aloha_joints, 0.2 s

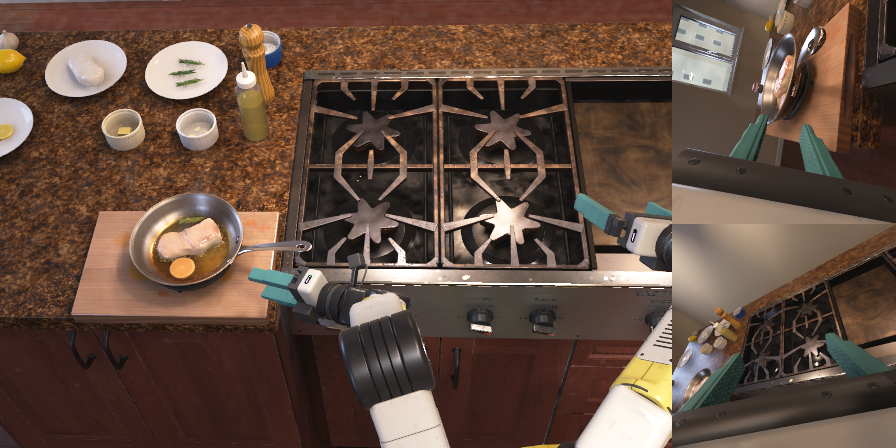R joints 83 -48 2 133 58 61 127, 312 -377 1308, 80 -34 -50, -55 -76 -35, 110. L joints -27 40 3 111 60 -61 -121, 739 6 1040, 90 32 -30, -26 -17 -95, 44. Camera -53 411 2348, 49 -36 -80, -66 -75 -7
[-0.465, 0.702, 0.051, 1.943, 1.051, -1.065, -2.115, 0.40, 1.456, -0.836, 0.037, 2.320, 1.018, 1.063, 2.213, 1.00]

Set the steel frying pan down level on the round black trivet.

[-0.466, 0.700, 0.051, 1.946, 1.055, -1.067, -2.115, 0.40, 1.456, -0.836, 0.037, 2.321, 1.018, 1.063, 2.213, 1.00]
